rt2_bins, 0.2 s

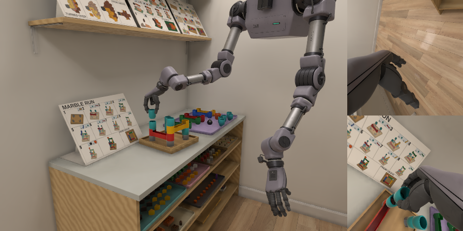R 569 -311 929, 2 2 -100, 47 -88 -1, 32, tips 15 21 124, 22 68 126, 5 69 125, -12 42 56, -28 40 52. L 323 352 662, -40 37 -84, -91 -28 31, 96, tips 15 12 123, 26 -105 124, 5 -106 125, -16 -106 122, -40 -102 103. Base. Camera 1120 863 1224, -49 -84 -24, -86 51 0

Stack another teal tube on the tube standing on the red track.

0 127 129 120 128 127 128 208 128 128 128 128 128 128 128 128 128 128 128 128 128 128 128 128 128 128 128 128 128 0 128 128 128 128 128 128 128 128 128 128 128 128 128 128 128 128 128 128
